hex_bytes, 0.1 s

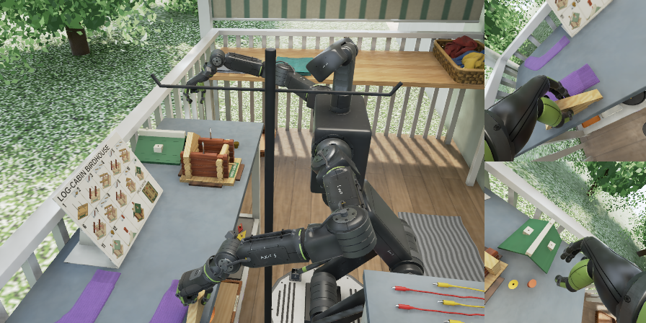R -233 712 1688, -3 100 -4, -98 -2 17, 37, tips 15 21 124, 23 72 125, 7 73 125, -10 40 66, -21 39 59. L -149 893 724, 0 100 -1, 99 0 -17, 21, tips 15 -30 123, 23 -66 125, 6 -66 124, -10 -40 66, -21 -39 59. Base. Camera 942, -1 53 85, 100 3 0

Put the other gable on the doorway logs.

8008008008008008009D3800800800800800800800800800800800800800800800800800800800800800F8A81079F7B97FC83F7E77FB8397E0800800800800800800800800800
